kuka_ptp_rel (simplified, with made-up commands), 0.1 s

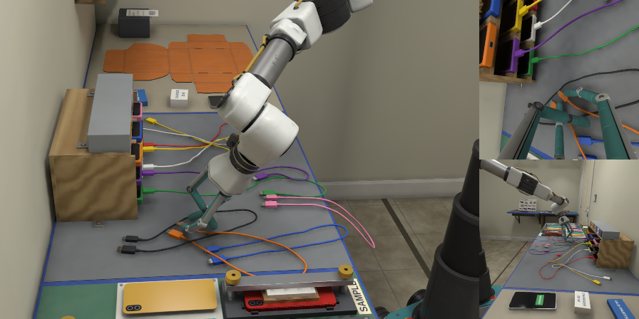R joints 66 10 -83 47 -146 80 100, 719 -157 877, 33 -47 -82, -48 66 -58, 46, tips 0 53 155, 15 9 199, -15 9 199. Torso joints 519. Base. Camera 1139 751 1596, -44 -74 -50, -87 48 5

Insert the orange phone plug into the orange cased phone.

PTP_REL {A1 0.35, A2 -0.01, A3 -1.23, A4 -0.15, A5 0.96, A6 -0.43, A7 0.45}
GRIP(45.8)
